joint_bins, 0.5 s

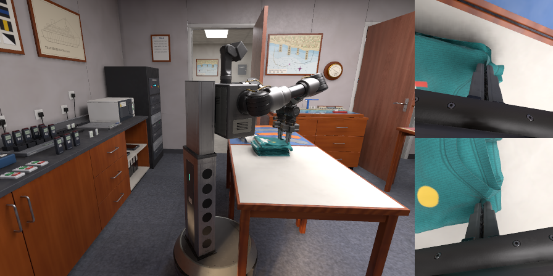R joints 105 5 -118 92 -60 13 112, 531 -50 103, 2 5 -100, 91 -41 0, 2. L joints 102 4 -122 73 -60 22 -133, 598 86 90, -2 -4 -100, 91 -41 0, 2. Torso joints 695. Base. Camera -594 -1030 509, 44 86 -27, 89 -46 0

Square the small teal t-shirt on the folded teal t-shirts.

128 128 128 128 128 128 128 0 132 127 129 126 125 133 127 0 128 128 128 128
